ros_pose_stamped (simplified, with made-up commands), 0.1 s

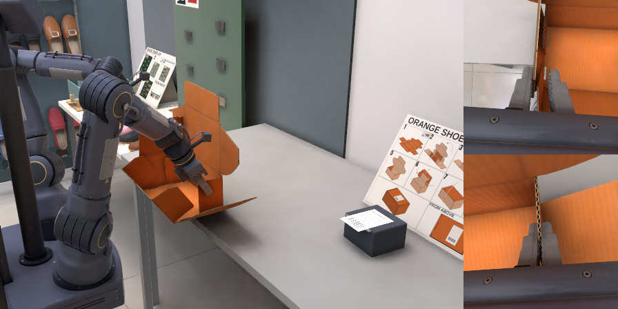R 447 -123 78, 49 -7 -87, -11 -99 2, 2. L 369 119 218, 48 8 -87, -5 -99 -11, 18. Base. Camera -226 -1323 738, 50 78 -37, 84 -54 -1
right_pose: {position: {x: 0.4472, y: -0.1234, z: 0.0781}, orientation: {x: 0.964, y: -0.053, z: 0.258, w: 0.024}}
right_gripper: {position: 0.0024}
left_pose: {position: {x: 0.3691, y: 0.1186, z: 0.2176}, orientation: {x: -0.967, y: 0.038, z: -0.248, w: 0.048}}
left_gripper: {position: 0.0181}
base: {forward: 0.0000, left: 0.0000, turn_left: 0.000}

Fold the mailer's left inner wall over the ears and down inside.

right_pose: {position: {x: 0.4475, y: -0.1248, z: 0.0723}, orientation: {x: 0.967, y: -0.048, z: 0.248, w: 0.038}}
right_gripper: {position: 0.0000}
left_pose: {position: {x: 0.3695, y: 0.1186, z: 0.2178}, orientation: {x: -0.968, y: 0.037, z: -0.245, w: 0.047}}
left_gripper: {position: 0.0305}
base: {forward: 0.0000, left: 0.0001, turn_left: 0.000}
